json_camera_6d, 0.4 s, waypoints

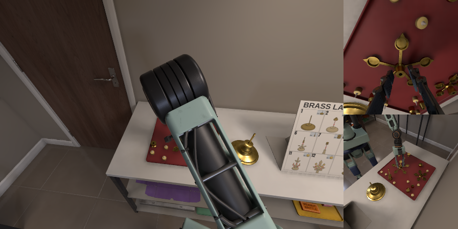R 85 152 826, 23 50 84, -73 -48 49, 41. Camera 727, 0 -71 -70
{"arm": {"position": [0.085, 0.152, 0.826], "rotation": [-0.642, 0.724, -0.252, -0.730, -0.478, 0.489], "gripper": 0.041}}

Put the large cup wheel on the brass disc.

{"arm": {"position": [0.085, 0.152, 0.826], "rotation": [-0.642, 0.724, -0.252, -0.730, -0.478, 0.488], "gripper": 0.001}}
